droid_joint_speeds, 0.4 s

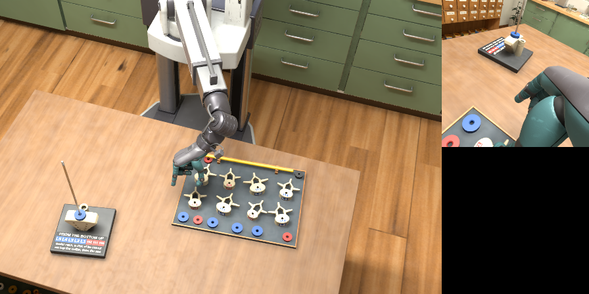R joints -31 88 84 -43 -79 114, 656 211 113, 36 10 -93, 33 -94 3, 39, tips 15 8 122, 15 87 123, 6 37 87, -8 31 78, -19 33 70. Torso joints 630. Base. Camera 1570 564 1615, -58 -15 -80, -29 96 3

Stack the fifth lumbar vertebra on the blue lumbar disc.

[-0.39, -0.03, 0.010, -0.01, -0.09, 0.21, 0.59, 0.000, 0.000, 0.000, 0.000, 0.000, 0.000, 0.000, 0.000, 0.000, 0.000, 0.000, 0.000, 0.000, 0.000, 0.000, 0.000, 0.000, 0.000, 0.000]
